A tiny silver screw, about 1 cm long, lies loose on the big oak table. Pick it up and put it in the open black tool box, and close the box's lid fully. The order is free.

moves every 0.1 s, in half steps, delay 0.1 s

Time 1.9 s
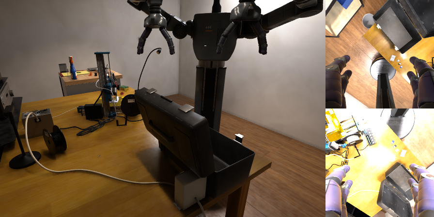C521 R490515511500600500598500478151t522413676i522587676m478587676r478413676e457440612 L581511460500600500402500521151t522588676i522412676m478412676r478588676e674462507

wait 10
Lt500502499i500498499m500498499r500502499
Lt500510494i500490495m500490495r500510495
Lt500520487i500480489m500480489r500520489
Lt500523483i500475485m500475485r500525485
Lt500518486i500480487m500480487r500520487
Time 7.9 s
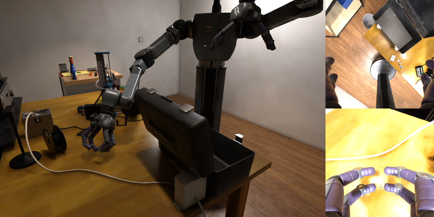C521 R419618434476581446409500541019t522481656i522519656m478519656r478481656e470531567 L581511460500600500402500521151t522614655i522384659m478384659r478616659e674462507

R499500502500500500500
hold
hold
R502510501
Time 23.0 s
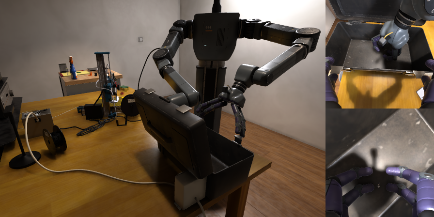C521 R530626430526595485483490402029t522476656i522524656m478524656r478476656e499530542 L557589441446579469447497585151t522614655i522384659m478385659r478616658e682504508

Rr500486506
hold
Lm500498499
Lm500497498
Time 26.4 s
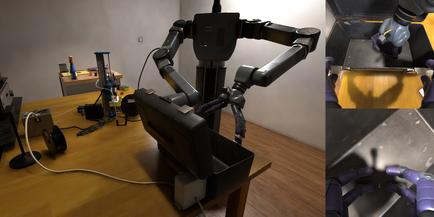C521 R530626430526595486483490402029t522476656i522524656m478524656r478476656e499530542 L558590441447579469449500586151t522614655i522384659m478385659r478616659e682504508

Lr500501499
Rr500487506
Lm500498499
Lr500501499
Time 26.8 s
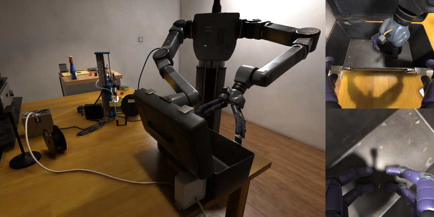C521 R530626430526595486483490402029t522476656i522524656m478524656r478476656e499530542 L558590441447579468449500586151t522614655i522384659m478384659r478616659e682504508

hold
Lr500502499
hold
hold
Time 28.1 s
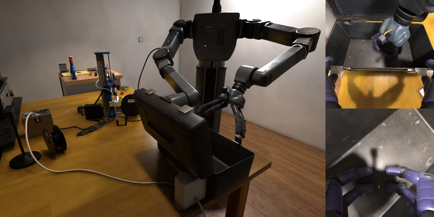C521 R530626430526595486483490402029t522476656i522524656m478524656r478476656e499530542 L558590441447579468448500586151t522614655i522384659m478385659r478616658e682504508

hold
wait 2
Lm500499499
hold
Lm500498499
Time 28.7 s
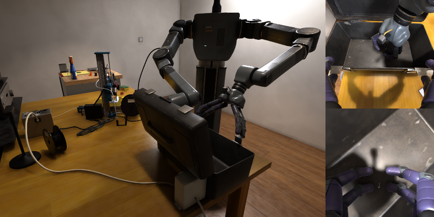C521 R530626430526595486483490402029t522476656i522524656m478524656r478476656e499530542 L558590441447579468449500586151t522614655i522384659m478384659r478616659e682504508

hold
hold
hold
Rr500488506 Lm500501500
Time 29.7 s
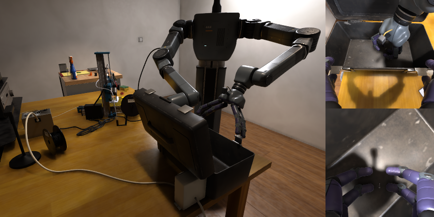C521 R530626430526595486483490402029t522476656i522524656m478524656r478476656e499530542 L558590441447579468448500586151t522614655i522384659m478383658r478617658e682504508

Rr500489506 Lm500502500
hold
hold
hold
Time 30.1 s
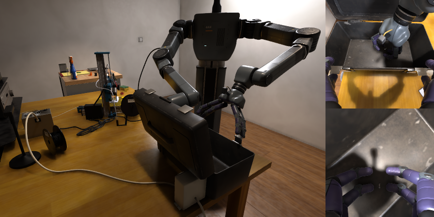C521 R530626430526595486483490402029t522476656i522524656m478524656r478476656e499530542 L558590441447579468448500586151t522614655i522384659m478386659r478616658e682504508

hold
Lm500498499
Lm500497498
hold
hold
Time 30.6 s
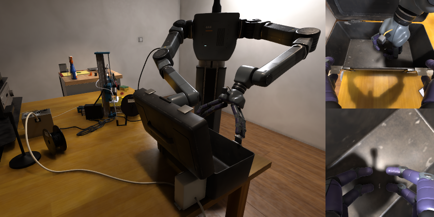C521 R530626430526595486483490402029t522476656i522524656m478524656r478476656e499530542 L558590441447579468448500586151t522614655i522384659m478385659r478616659e682504508

Lm500498499
hold
Lm500498499
Lm500499499
hold
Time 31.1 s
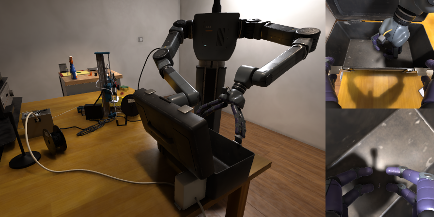C521 R530626430526595486483490402029t522476656i522524656m478524656r478476656e499530542 L558590442447579469449500586151t522614655i522384659m478383658r478616659e682504508

hold
hold
Rr500489507 Lm500500499
hold
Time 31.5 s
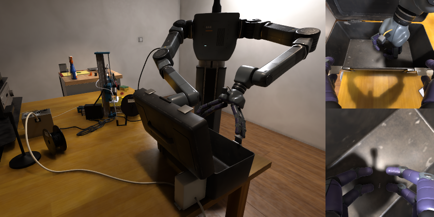C521 R530626430526595486483490402029t522476656i522524656m478524656r478476656e499530542 L558590442447579469449500586151t522614655i522384659m478384658r478616659e682504508

hold
hold
hold
Lm500497498
hold
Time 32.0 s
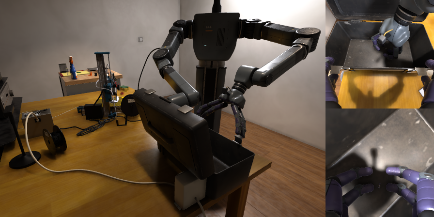C521 R530626430526595486483490402029t522476656i522524656m478524656r478476656e499530542 L558590441447579468448500586151t522614655i522384659m478385659r478616659e682504508

Lm500497498
Rr500488507
hold
hold
hold
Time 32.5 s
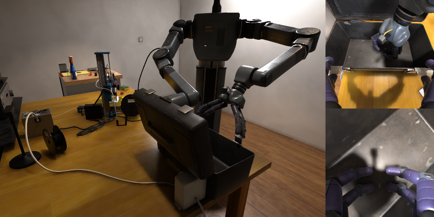C521 R530626430526595486483490402029t522476656i522524656m478524656r478476656e499530542 L558590441447579468448500586151t522614655i522384659m478383658r478616659e682504508

hold
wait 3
Lm500499499
Rr500487507
hold
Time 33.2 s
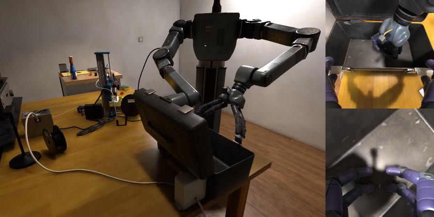C521 R530626430526595486483490402029t522476656i522524656m478524656r478476656e499530542 L558590441447579468448500586151t522614655i522384659m478384658r478616659e682504508

hold
Lm500499499
hold
hold
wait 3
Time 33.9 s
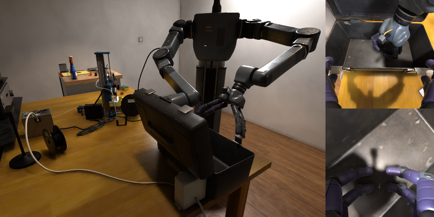C521 R530626430526595486483490402029t522476656i522524656m478524656r478476656e499530542 L558590441447579468448500586151t522614655i522384659m478384658r478616659e682504508

hold
hold
Lm500500499
hold
Lm500499499
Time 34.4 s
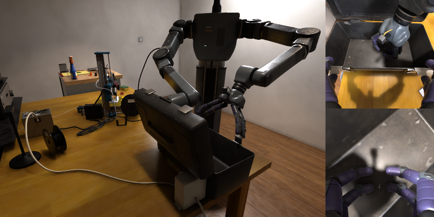C521 R530626430526595486483490402029t522476656i522524656m478524656r478476656e499530542 L558590441447579468448500586151t522614655i522384659m478385659r478616659e682504508

hold
hold
hold
Rr500486507 Lm500498499
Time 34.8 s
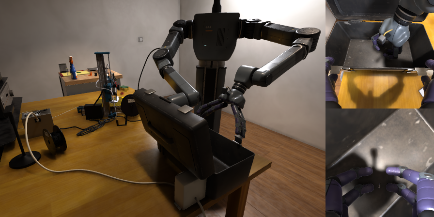C521 R530626430526595486483490402029t522476656i522524656m478524656r478476656e499530542 L558590441447579468448500586151t522614655i522384659m478384659r478616659e682504508

hold
hold
hold
hold
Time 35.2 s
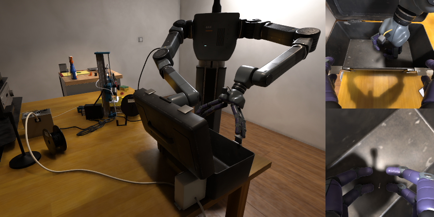C521 R530626430526595486483490402029t522476656i522524656m478524656r478476656e499530542 L558590442447579469449500586151t522614655i522384659m478383658r478616659e682504508

hold
Lm500501500r500500499
Lr500501500
Rr500487507 Lr500501500
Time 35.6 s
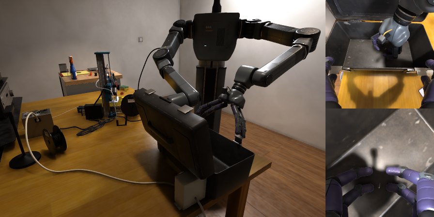C521 R530626430526595486483490402029t522476656i522524656m478524656r478476656e499530542 L558590441447579468449500586151t522614655i522384659m478384659r478617658e682504508

hold
hold
Lr500498501
hold
hold
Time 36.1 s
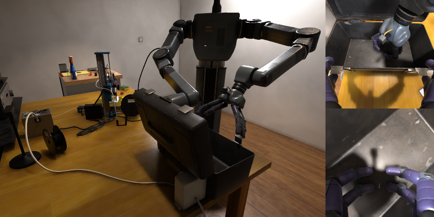C521 R530626430526595486483490402029t522476656i522524656m478524656r478476656e499530542 L558590441447579468448500586151t522614655i522384659m478385659r478617658e682504508

L493490496r500498501
L494472491m500498499r500498501
L482466483502500497500
L465476474507500490500
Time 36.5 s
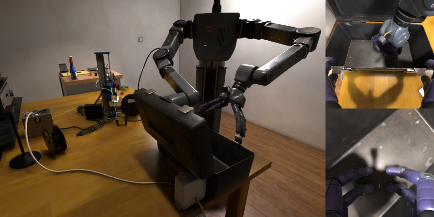C521 R530626430526595486483490402029t522476656i522524656m478524656r478476656e499530542 L557586440447579468448500586151t522614655i522384659m478384658r478615659e681502507

L455496470510500485500m500501500r500501499
Rr500488507 L458514472511500481500
L471528483511500481500
R499520504 L485534490508500484500
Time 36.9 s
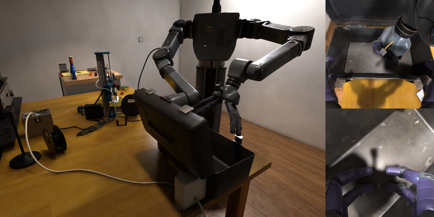C521 R530626430526595486483490402029t522476656i522524656m478524656r478475656e499530542 L549587435457587475449500586151t522614655i522384659m478386659r478614659e665502502

L498532496506500487500m500498499
Rr500489507 L506526502506498492500
L513518506
L518510509
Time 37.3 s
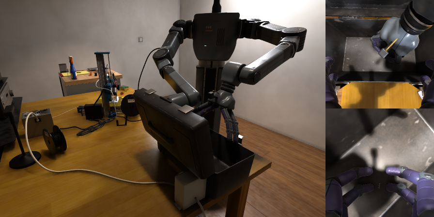C521 R530626430526595486483490402029t522476656i522524656m478524656r478475656e499530542 L550593435465591479448500585151t522614655i522384659m478384659r478614659e661503501

L521504512r500502499
Rr500490507 L526506515
L530506516r500503498e527488503
Rr500493506 L533508515501502498500r500503498
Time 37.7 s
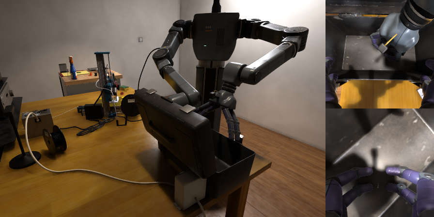C521 R531626430527595486483490402029t522476656i522524656m478523656r478472656e499530542 L552593437464591478447500585151t522614655i522384659m478385659r478614660e664502501

Rr500494506 L530510513r500504497
Rm500503500r500496506 Lm500498498
R487522501499500497500r500496506 L507504500
Rm500503500r500496506 Lm500499499
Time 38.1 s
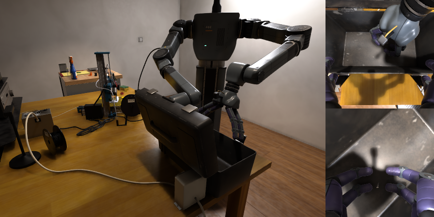C521 R531626430526596486483490402029t522476656i522524656m478523656r478473656e499530542 L557593440465591479448500585151t522614655i522384659m478384659r478617658e668501502

R492520502r500496506 L495502497r500499500
R490520501r500496506 L495502497
Lm500499500
R494520501r500496505
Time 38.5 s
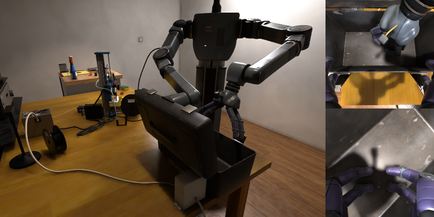C521 R531626430526596486483490402029t522476656i522524656m478525656r478475657e499530542 L556593440465591479448500586151t522614655i522384659m478385659r478614660e667501502

Lr500502499
Rm500499500
hold
R496520502r500494505
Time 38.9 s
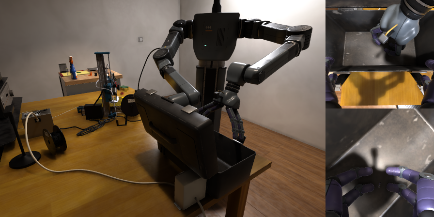C521 R530626430526596486483490402029t522476656i522524656m478525656r478477656e499530542 L556593439465591479448500586151t522614655i522384659m478383659r478616659e667501502

Rm500499500
Rr500493505
Rr500492505
hold
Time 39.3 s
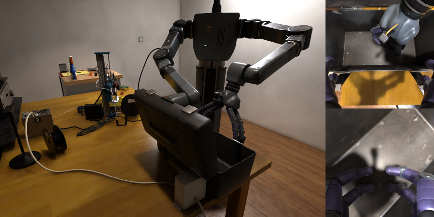C521 R530626430526596486483490402029t522476656i522524656m478524656r478478656e499530542 L556593439465591479448500586151t522614655i522384659m478384659r478616659e668501502

Rr500491505 L498502499
hold
Rr500490506
hold
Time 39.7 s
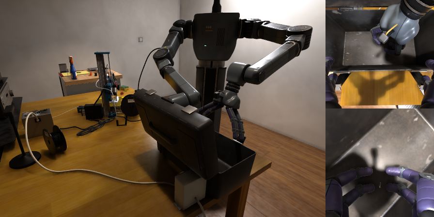C521 R530626430526595486483490402029t522476656i522524656m478524656r478478655e499530542 L556593439465591479448500586151t522614655i522384659m478384659r478616659e668501502

hold
Rr500489506
hold
Rr500488506
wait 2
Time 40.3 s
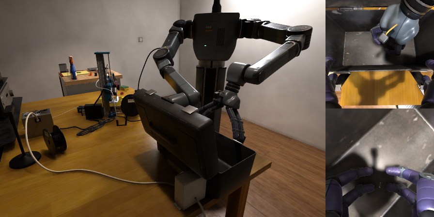C521 R530626430526595486483490402029t522476656i522524656m478524656r478477655e499530542 L556593439465591479448500586151t522614655i522384659m478384659r478616659e668501502

Rr500488506
hold
hold
Rr500488507
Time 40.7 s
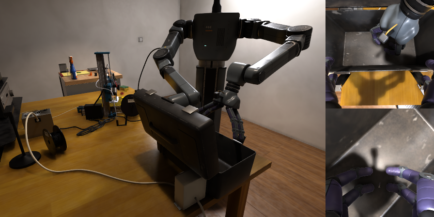C521 R530626430526595486483490402029t522476656i522524656m478524656r478476655e499530542 L556593440465591479448500586151t522614655i522384659m478384659r478616659e668501502

hold
hold
hold
hold
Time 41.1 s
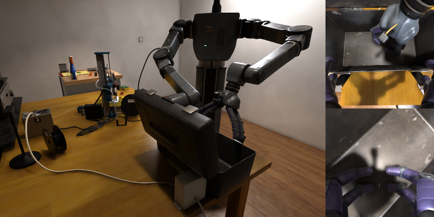C521 R530626430526595486483490402029t522476656i522524656m478524656r478476656e499530542 L556593440465591479448500586151t522614655i522384659m478384659r478616659e668501502

hold
hold
hold
hold
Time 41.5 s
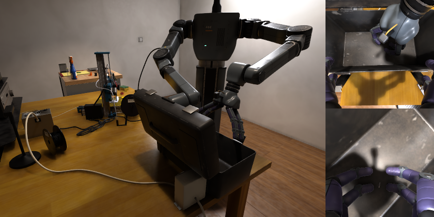C521 R530626430526596486483490402029t522476656i522524656m478524656r478476656e499530542 L556593440465591479448500586151t522614655i522384659m478384659r478616659e668501502

hold
Rr500488507
hold
hold
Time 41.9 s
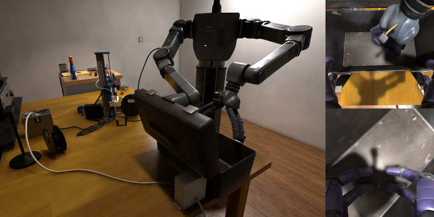C521 R530626430526596486483490402029t522476656i522524656m478524656r478476656e499530542 L556593440465591479448500586151t522614655i522384659m478384659r478616659e668501502

hold
hold
hold
Rm500501500
hold
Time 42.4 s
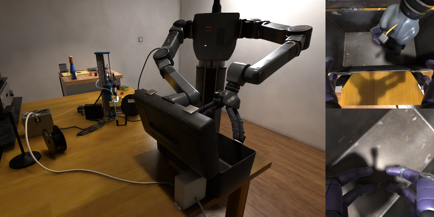C521 R530626430526596486483490402029t522476656i522524656m478524656r478476656e499530542 L556593440465591479448500586151t522614655i522384659m478384659r478616659e668501502

hold
hold
Rr500488508
hold
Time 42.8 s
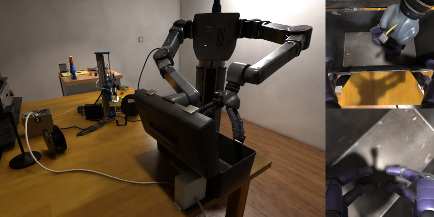C521 R530626430526596486483490402029t522476656i522524656m478524656r478476656e500530542 L556593440465591479448500586151t522614655i522384659m478384659r478616659e668501502

hold
hold
hold
hold
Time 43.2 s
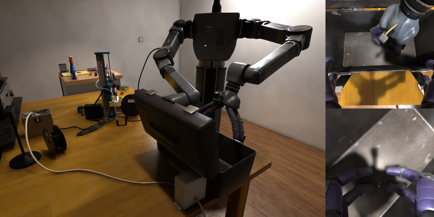C521 R530626430526596486483490402029t522476656i522524656m478524656r478476656e500530542 L556593440465591479448500586151t522614655i522384659m478384659r478616659e668501502

hold
hold
hold
hold
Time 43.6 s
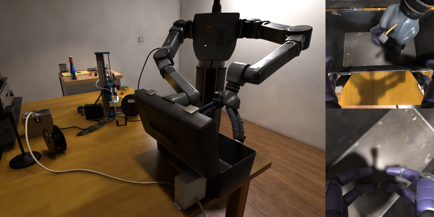C521 R530626430526596486484490402029t522476656i522524656m478524656r478476656e500530541 L556593440465591479448500586151t522614655i522384659m478384659r478616659e668501502

Rm500502500
hold
hold
Rm500502501r500488507
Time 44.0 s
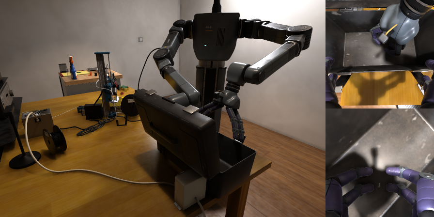C521 R530626430526596486484490402029t522476656i522524656m478524656r478476656e500530542 L556593440465591479448500586151t522614655i522384659m478384659r478616659e668501502

hold
hold
Rm500501500
hold
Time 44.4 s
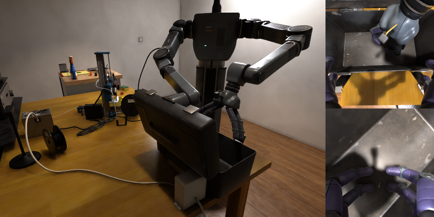C521 R530626430526596486484490402029t522476656i522524656m478525656r478476656e500530541 L556593440465591479448500586151t522614655i522384659m478384659r478616659e668501502

hold
hold
hold
hold
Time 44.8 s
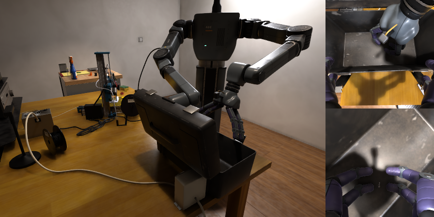C521 R530626430526596486484490402029t522476656i522524656m478525656r478476656e500530541 L556593440465591479448500586151t522614655i522384659m478384659r478616659e668501502

hold
Rm500500499
hold
hold
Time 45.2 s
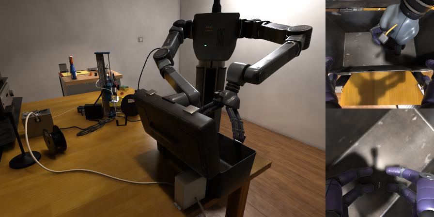C521 R530626430526596486484490402029t522476656i522524656m478524656r478476656e500530541 L556593440465591479448500586151t522614655i522384659m478384659r478616659e668501502

Rm500501500
hold
Rm500501501
hold
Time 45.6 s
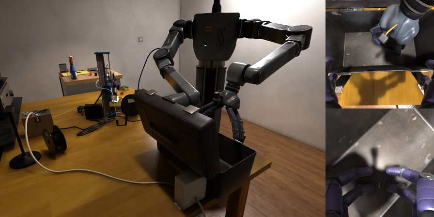C521 R530626430526596486484490402029t522476656i522524656m478524656r478476656e500530541 L556593440465591479448500586151t522614655i522384659m478384659r478616659e668501502

hold
hold
hold
hold
hold
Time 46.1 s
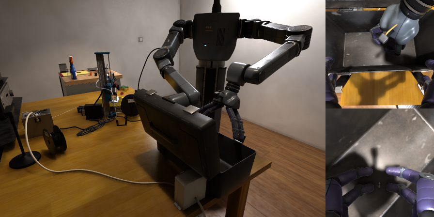C521 R530626430526596486484490402029t522476656i522524656m478524656r478476656e500530542 L556593440465591479448500586151t522614655i522384659m478384659r478616659e668501502

hold
hold
Rr500487506
hold
hold
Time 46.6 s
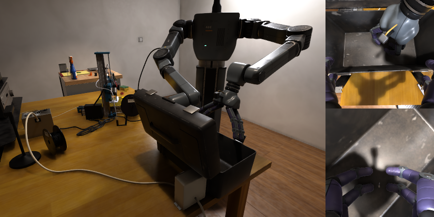C521 R530626430526596486484490402029t522476656i522524656m478524656r478476656e499530542 L556593440465591479448500586151t522614655i522384659m478384659r478616659e668501502

hold
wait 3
Rr500488507
hold
hold
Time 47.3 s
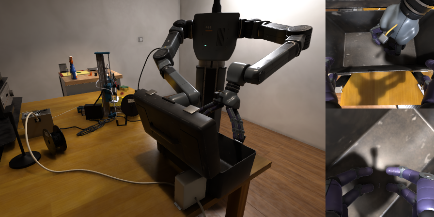C521 R530626430526596486484490402029t522476656i522524656m478524656r478476656e499530542 L556593440465591479448500586151t522614655i522384659m478384659r478616659e668501502

hold
hold
hold
Rm500501500
hold
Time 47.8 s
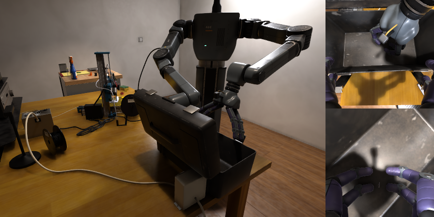C521 R530626430526596486484490402029t522476656i522524656m478524656r478476656e499530542 L556593440465591479448500586151t522614655i522384659m478384659r478616659e668501502

hold
hold
hold
hold
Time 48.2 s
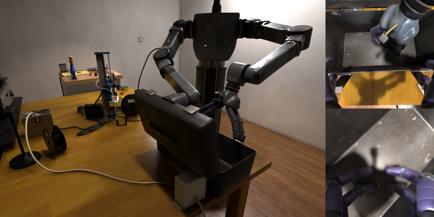C521 R530626430526596486484490402029t522476656i522524656m478524656r478476656e499530542 L556593440465591479448500586151t522614655i522384659m478384659r478616659e668501502

hold
hold
hold
hold
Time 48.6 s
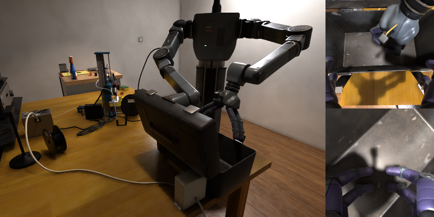C521 R530626430526596486484490402029t522476656i522524656m478524656r478476656e499530542 L556593440465591479448500586151t522614655i522384659m478384659r478616659e668501502

Rm500501499
Rr500489507
hold
hold
